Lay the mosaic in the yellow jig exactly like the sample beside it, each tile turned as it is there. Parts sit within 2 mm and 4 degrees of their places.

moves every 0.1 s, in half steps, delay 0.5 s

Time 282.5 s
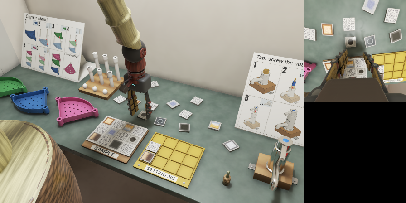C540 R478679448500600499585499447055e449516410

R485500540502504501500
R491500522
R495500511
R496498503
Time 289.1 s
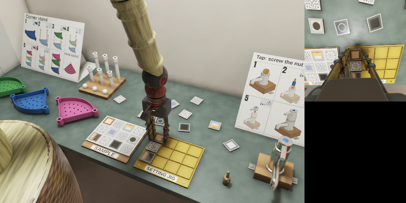C540 R496687420500600501589500455043e466520395

hold
hold
hold
hold
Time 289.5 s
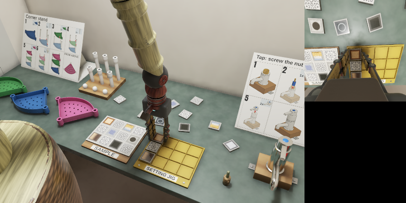C540 R496687420500600500589500455046e466520395

R498486499
R496474503
R496466522500502500500
R493466548498506499500
R495472575498512499500
R493480592500518500500
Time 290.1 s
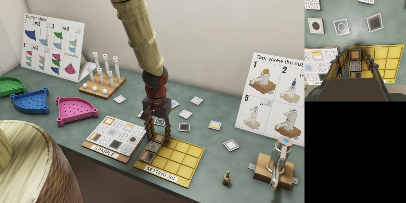C540 R496687420500600500589500455055e466520395

R491486602502522501500
R491488607502526501500
R491490607502530501500
R492492609502532501500
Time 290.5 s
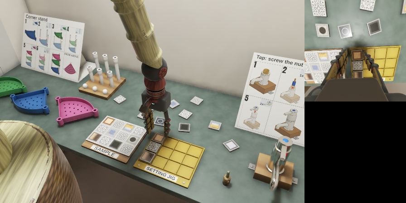C540 R495682425500600500588500453055e463516397

R492494609500532500500
R490496608501530498500
R490496608503530499500
R492496609503532499500
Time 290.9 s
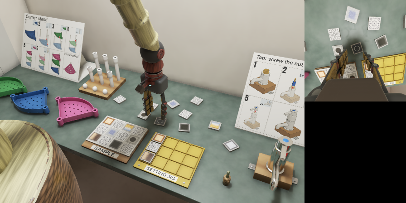C540 R494679447500600500580500440055e457519407

R492496609503532499500
R491500607503530499500
R492500596503528499500
R493500583502524501500
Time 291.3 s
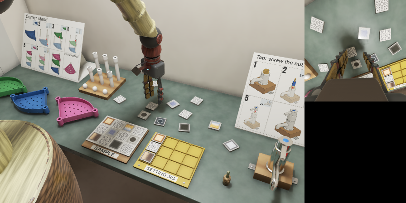C540 R493679471500600499563499423055e453527417

R496500564503518499500
R494500544503514499500
R497498525503508499500
R497498512503504499500
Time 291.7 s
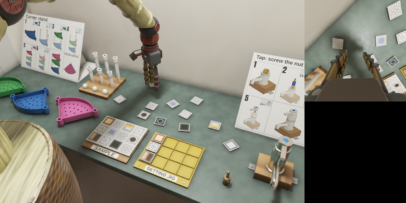C540 R491679496500600499543499410055e449540427

hold
R498498499
hold
hold
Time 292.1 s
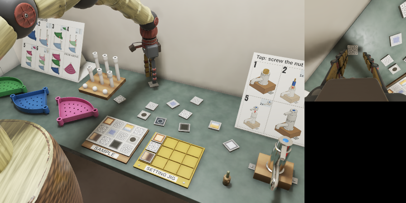C540 R490680511500600499529499404055e447553433

hold
hold
hold
hold
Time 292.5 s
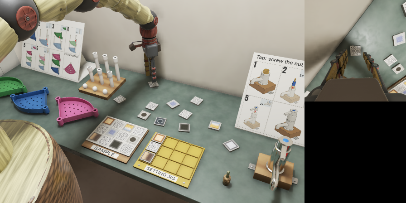C540 R490681513501600500528500404055e447555433

hold
R497504496499502502500
R499514497
R500526496
R500530496
R500526496
R499518497502502501483
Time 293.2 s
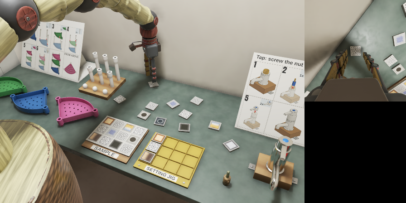C540 R490681513501600500528500404055e447555433

R499508497
hold
R497496496501500498500
hold
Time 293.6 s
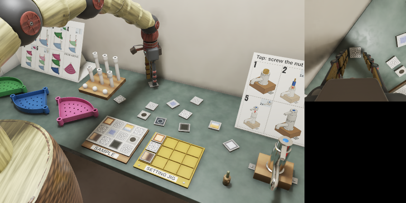C540 R491686512500600499527499404055e448560434

hold
hold
hold
hold
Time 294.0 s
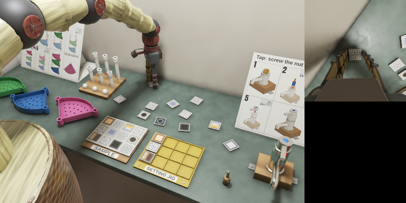C540 R491690512499600500526500403054e448563434

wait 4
R497484496
R497472492
R501464474501502498500
R505466449500506500500
R511470427500510500500
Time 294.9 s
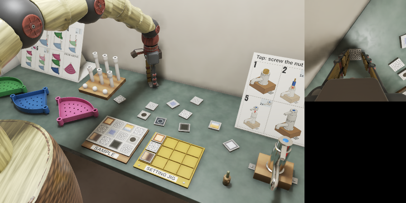C540 R491690512499600500526500403043e448563434

R514476411498512499500
R515482400497516501500
R514484398499522502500
R515488396500524500500
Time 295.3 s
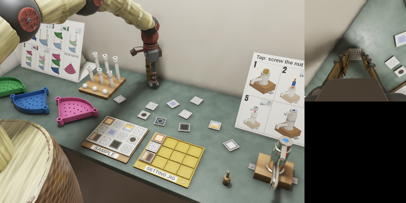C540 R491685509500600500525500403043e448557433

R514490393498524499500
R515492392497524501500
R515494394497524501500
R515496394498524499500
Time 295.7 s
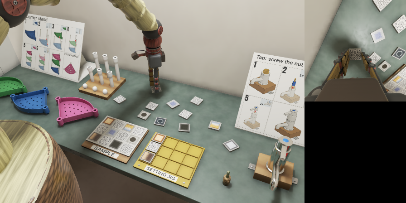C540 R495681490500600501514501401043e452541425

R515496394498524499500
R514496393498524499500
R514498393497524501500
R515500394497524501500
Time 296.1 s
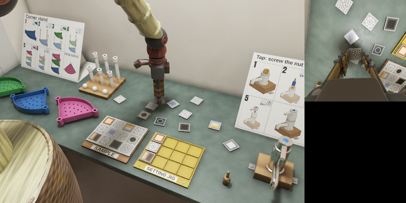C540 R498680467500600501496501400043e456529415

R516500397500524500500
R513502404500522500500
R510504418498518499500
R508506437498514499500
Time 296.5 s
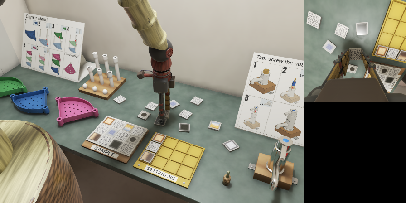C540 R502680444500600500478501403043e461522405

R505506453498510499500
R504504473498508499500
R500504487
hold
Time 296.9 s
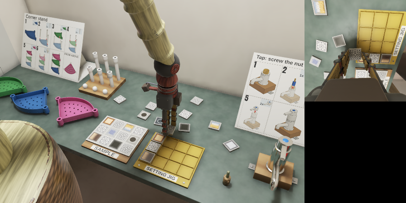C540 R505681423500600501461501408043e467518394

hold
hold
hold
hold
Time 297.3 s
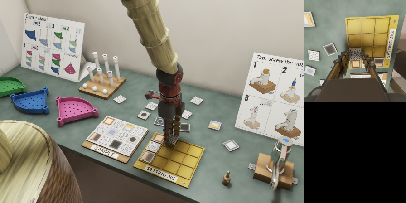C540 R507683415500600500455500411043e469518389

hold
hold
hold
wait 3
R498496499
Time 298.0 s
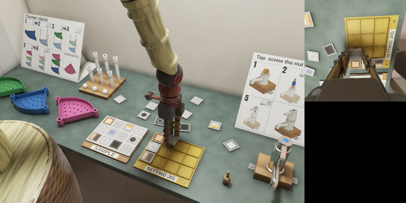C540 R507683415500600500455500411043e470518389

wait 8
R498502499
R496506500503502499500
R496510500
R496512498
R496510498
R498508499500500500512
R498502499
hold
